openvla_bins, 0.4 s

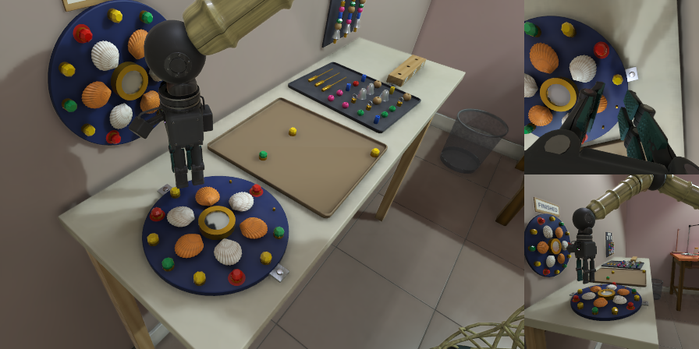R -142 -9 651, -8 73 68, -34 -66 67, 34. Base. Camera 523, 6 -73 -69

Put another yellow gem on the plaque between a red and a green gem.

181 92 167 128 128 128 75 128 128 128
